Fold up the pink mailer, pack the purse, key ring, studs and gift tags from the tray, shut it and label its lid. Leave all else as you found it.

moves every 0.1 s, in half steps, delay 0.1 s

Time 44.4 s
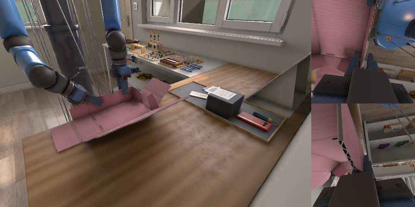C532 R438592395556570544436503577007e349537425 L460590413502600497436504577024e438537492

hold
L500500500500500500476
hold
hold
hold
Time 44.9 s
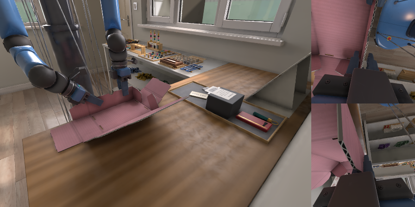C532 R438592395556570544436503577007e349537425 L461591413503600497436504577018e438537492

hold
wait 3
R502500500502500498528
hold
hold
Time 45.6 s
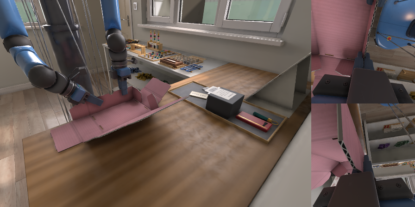C532 R438592395557570544436503577015e349537425 L460591413503600497436504577006e438537492

hold
R500498498500500500500
hold
R492486494
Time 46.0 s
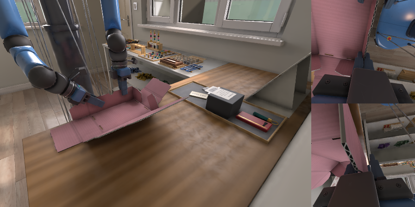C532 R438592394557570544436503577035e349537425 L461591413503600497436504577006e438537492

R479462485
R469444476
R466440474
R478450459500502498494 L500500496504500504500
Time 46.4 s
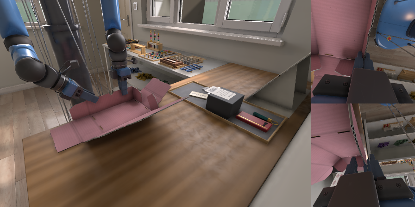C532 R432581390557570544436504577035e349537427 L461591413503600497436504577006e438537492

R504468430496506496500 L502500492510500509500
R522484409494508494488 L502502492511500509500
R526496403496510492500 L502506496
R526502403496510492482 L500506500
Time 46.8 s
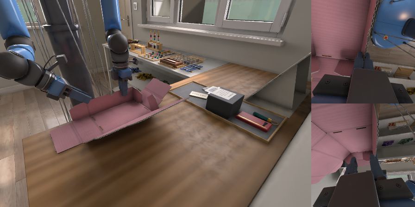C532 R434577375562568539440508580028e354538421 L461591412498600502436497577006e439538487

R524508403494510494500
R522514405492510494494
R522518405492510492500 L500506500
R524524405494510492497
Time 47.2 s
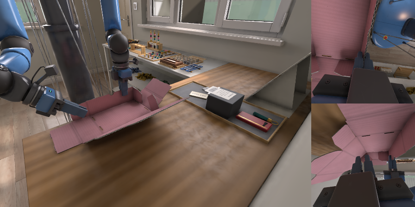C532 R440580351569565531448516584011e363536403 L461591412498600502436497577006e439538487

R524530407494510494500
R522536409494510494494
R521542415494510494500
R516534437494508496500
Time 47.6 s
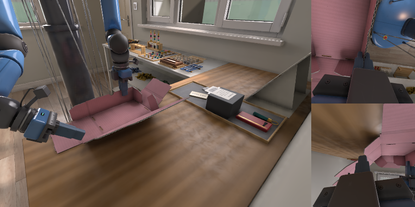C532 R445588331575562524455521587000e370531387 L461591412498600503436496577006e439538487

R506516470
R500504494
hold
hold
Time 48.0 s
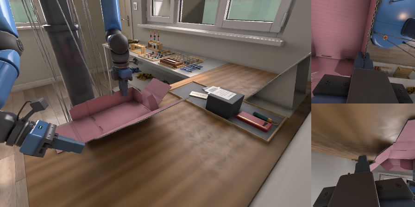C532 R446590327576562522456523587000e371530384 L461591412498600502436497577006e439538487

hold
hold
R502502498
hold
hold
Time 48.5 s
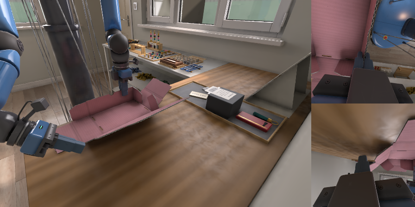C532 R446590327576562522456523587000e371530384 L461591412498600502436497577006e439538487

hold
R514516505
R527530512
R539528522
R540518532
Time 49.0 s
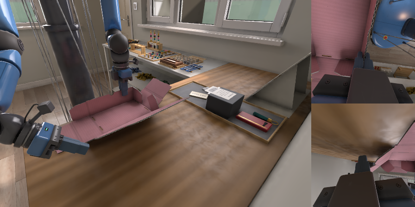C532 R449593328575562522456523587000e373529383 L461591412498600502436497577006e439538487

R514508541
R481498543
R467492544
R465494546502500500500 L500506500500500500500
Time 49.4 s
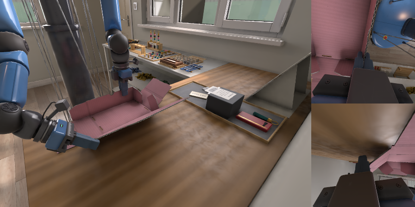C532 R452595336576562521457523587000e371532390 L461591412498600503437496577006e439538487

R469500552
R473500556
R481498557 L500506498
R493490550
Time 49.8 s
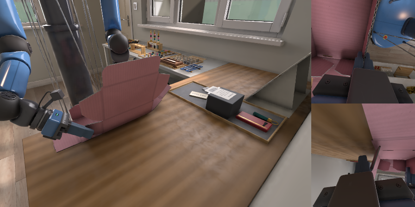C532 R444592347576562521457522587000e363536405 L461591412498600503437496578006e439538487

R507486545
R524484539
R536486534
R542490529
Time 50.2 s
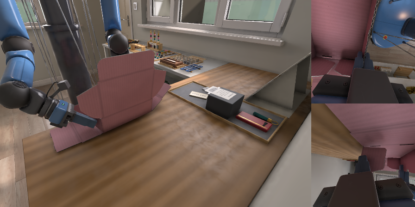C532 R447589357576562521457523587000e361537411 L461591412498600503437496577006e439538487

R547502521
R549514511
R548522503
R542522497
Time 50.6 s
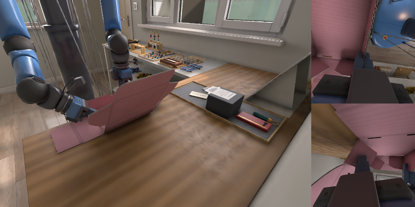C532 R457591361576562522457522587000e365537408 L461591412498600503436496577006e439538487

R526516498
R508498498
R486458505
R467422514498498500500
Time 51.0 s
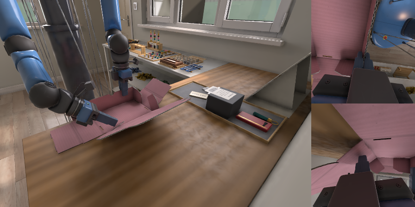C532 R462591361576562522457522587000e365537407 L461591412498600503436496577006e439538487

R450426531490486501500
R439444544482474503500
R435464548476464503500
R435482546474458502500
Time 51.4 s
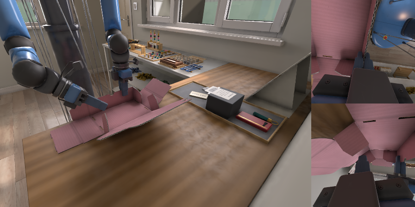C532 R450577368572565525445530578000e357538417 L461591412498600503436496577006e439538487

R437492542472458502500
R440498538472458504500
R444504535472456504500
R446506533472456504500
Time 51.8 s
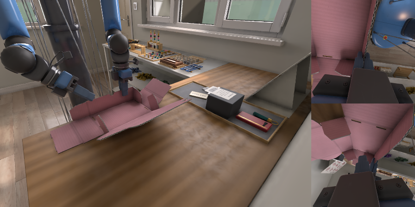C532 R436575377561573531424543549000e352537423 L461591412498600503436496577006e439538487

R448510527472456504500
R453516523472458504500
R457520519470458504500
R459524518470458504500
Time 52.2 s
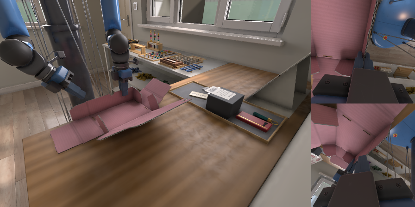C532 R425578383549582531413547512000e348537428 L461591412498600503436496577006e439538487

R463526512472458504500
R465532508472458504500
R470536504472458502500
R474540502472458502500
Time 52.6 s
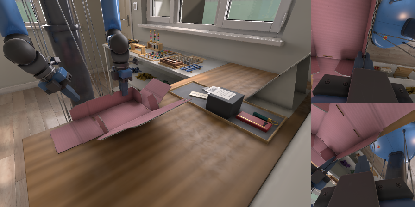C532 R417584386537589526414543473000e344536432 L461591412498600503436496577006e439538487

R480548495472458504500
R487552487472462504500
R508532474482476503500
R526508466
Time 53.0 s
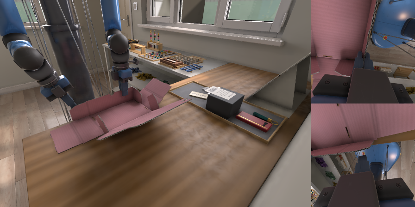C532 R413595384528595517426532441000e343536432 L461591412498600503436496577006e439538487

R534498462
R534496464
R540496470
R545498479
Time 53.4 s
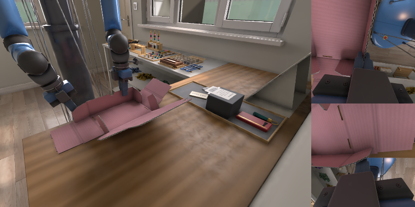C532 R420595377527595516427531439000e349537426 L461591412498600503436497577006e439538487

R549498491
R550498501
R547500513
R543500523
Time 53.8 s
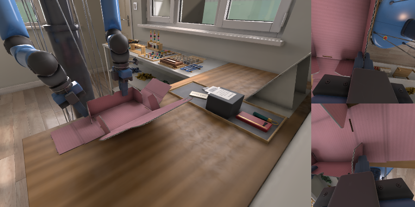C532 R431594375527595516427531439000e356538418 L461591412498600503435497576006e439538487

R538500530500500498500
R530500540
R517500545
R505500544
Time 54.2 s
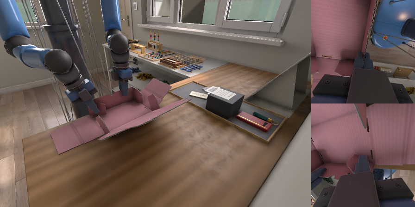C532 R439594382528595516427531439000e356538418 L461591412498600503436496577006e439538487

R500500528
R499496510
R504474500
R508448494
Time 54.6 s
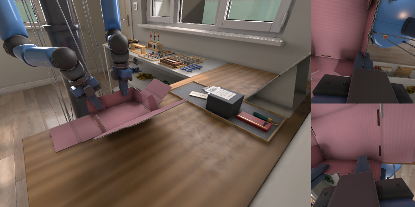C532 R439593387528595516427532440000e354538419 L461591412498600503438496578006e439538487

R509438490
R509442487500496500513
R507462480496474502500
R504484474490452505527
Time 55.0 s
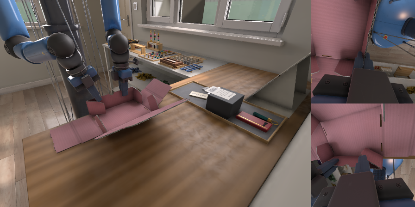C532 R441581385527595516430531436000e359538416 L461591412498600503437496578006e439538487

R504494470488444505500
R504496470488442505540
R504494470486442505500
R504494470486442505526
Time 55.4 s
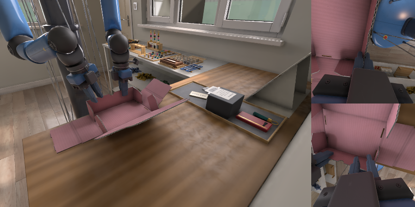C532 R441579379518597517457523413028e365537412 L461591412498600503437496578006e439538487

R504494470488442505500
R504494470488442505514
R504494470488442505500
R504496470488442505514
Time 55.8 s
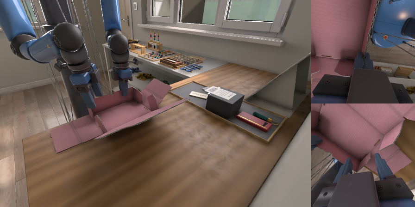C532 R442578372506599512504512401068e374535407 L461591412498600503437496578006e439538487

R504494468486442503500
R506494468486442503513
R506494468488442505500
R504494470488446505500
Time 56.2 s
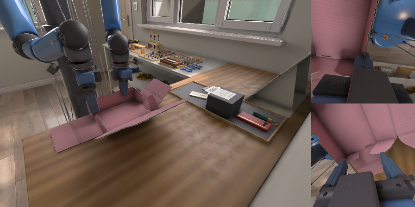C532 R443576365499600503547503412094e378534404 L461591412498600503437496578006e439538487

R503496480492468504500
hold
R500500500500498500500
hold
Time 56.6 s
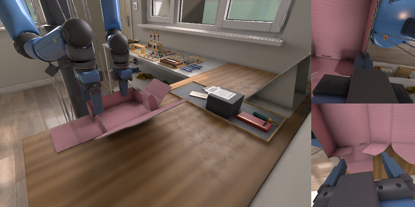C532 R444576362497600498564501423094e379534404 L461591412498600503437496578006e439538487

hold
R500522498500502500500
R498542498500504500500
R498538498
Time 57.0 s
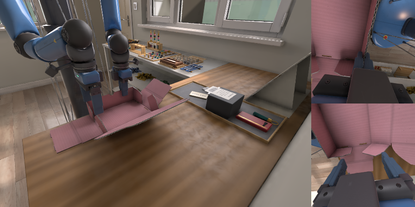C532 R444579362497600498563501423094e378534404 L461591412498600503437496578006e439538487

R498522500
R494514508
R487512515
R485512517
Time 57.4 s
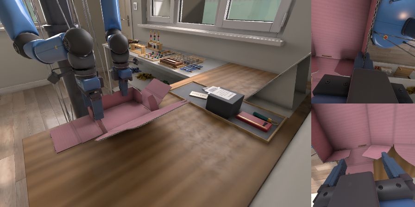C532 R444582362498600497563498422094e377534405 L461591412498600502437497578006e439538487

R485512517504500502496
R487512515
R489512513506500504488
R491512510
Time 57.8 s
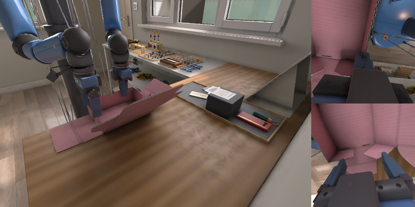C532 R441582365499600496563497422094e373535408 L461591412498600502437497578006e439538487

R493514510504500504482
R494514508502500502500
R494514508500500500493
R494516508500500500500
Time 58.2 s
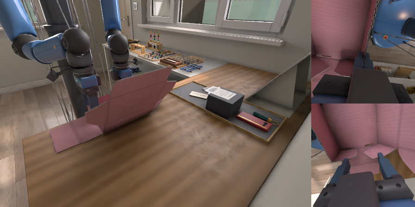C532 R439583367499600496563497422068e371536409 L461591412498600503437497578006e439538487

R494516506498500500493
R496516506500500500500
R496516506502500500493
R496516506504500502500
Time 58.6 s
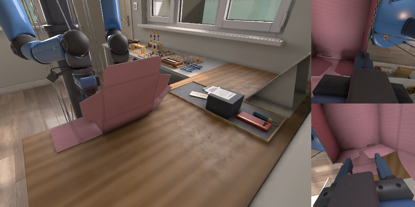C532 R438584369501600494562494422054e369536411 L461591412498600502437497578006e439538487

R496514506506500504495
R494516508511500509500
R496516508513500511500
R496516506510500509500
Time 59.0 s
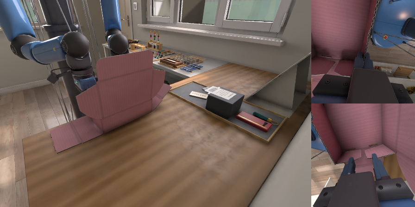C532 R438585370498600498562500422046e371536409 L461591412498600503437497577006e439538487

hold
hold
L502506498500500500524
hold
hold
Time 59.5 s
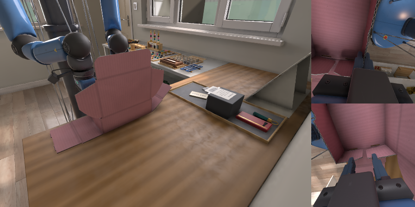C532 R437585370496600500562502422046e371536409 L461591412498600502437497578006e439538487

hold
hold
L500500498
L500476498
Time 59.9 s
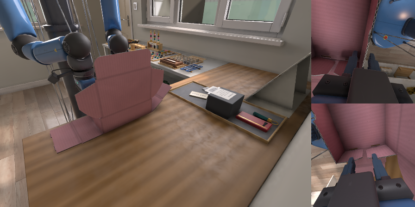C532 R437585370496600500562503422046e371536409 L461592412498600502437497577030e439538487

L502434496
L520420505498490506497
L546442527493474516500
L566466540489462523500
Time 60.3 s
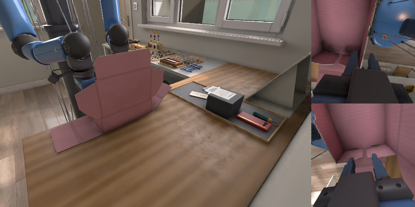C532 R437585370496600501562503422046e371536409 L464579414494600500433496574030e439538487

L572476538485454523495
L570482534483452523493
L566488530485452523500
L563492526486450525497
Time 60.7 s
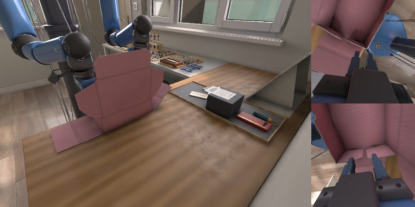C532 R437585370496600500562503422046e371536409 L477574422480597485415490551020e438538488

L561494524486450525500
L557498521488452527496
L555504517490454529500
L553506515492456532497
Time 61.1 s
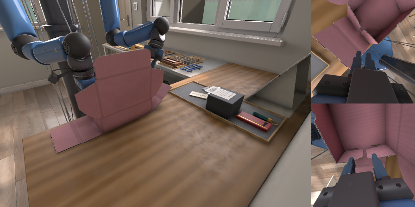C532 R437585370496600501562503422046e371536409 L492573428469588463405473514013e442538485

L549510513494458534500
L545514511496458538500
L544516509498460540500
L540520506497464542496
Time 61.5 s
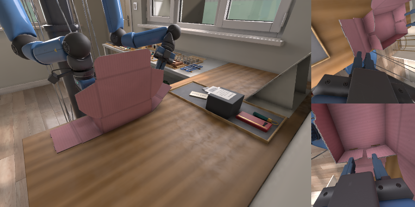C532 R437585370496600501562503422046e371536409 L501575431462577450414451489010e448537484

L538526502497466544500
L534534498496464540495
L531542492494458536500
L521538489496466526500
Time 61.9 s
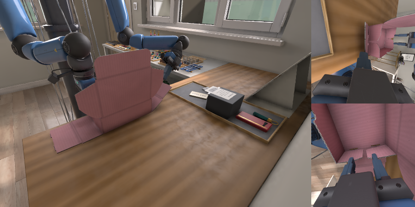C532 R437585370496600501562503422046e371536409 L509580432455562436440426471000e458536483

L510518493499484510500
hold
hold
hold
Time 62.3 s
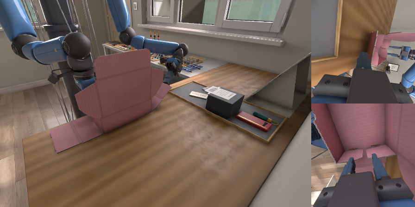C532 R437585370496600501562503422046e371536409 L512585431459555427454419464000e459535484

hold
L502502498
L502502496
hold
hold
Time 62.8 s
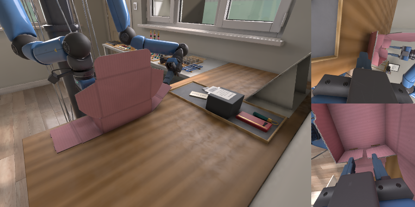C532 R437585370496600501562503422046e371536409 L512585431459556428454419464000e459535484

hold
L489516491500498500500
L475528482
L466520474
L464504468
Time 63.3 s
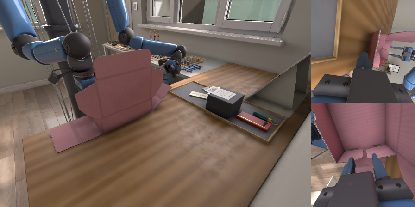C532 R437585370496600501562503422046e371536409 L509589428460555427454419464000e455536484

L476480472
L487460479
L489456479
L485460479502498498500
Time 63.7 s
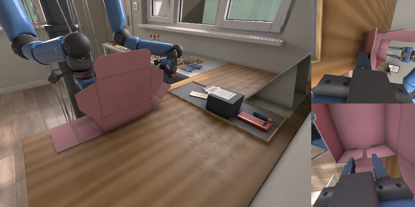C532 R437585370496600501562503422046e371536409 L503583423460556427454419463000e450537484

L481464475502498496500
L476468470502498494500
L472472468502498494500
L470478468500498494500
